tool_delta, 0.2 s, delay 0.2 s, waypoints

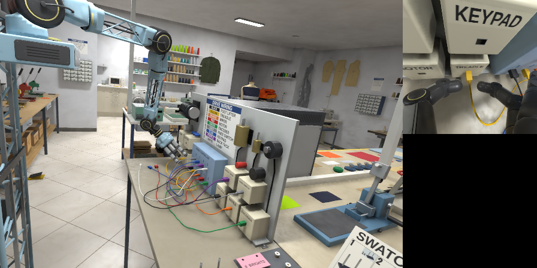R -85 482 1349, 71 70 8, 26 -15 -96, 28, tips 0 -27 158, 30 124 157, 0 25 160, -30 125 157. Base. Camera 565, 3 24 97, 99 -11 0

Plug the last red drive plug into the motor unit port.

R496476428500500500501t500499500i500500500m500500501r500500500 B500500500
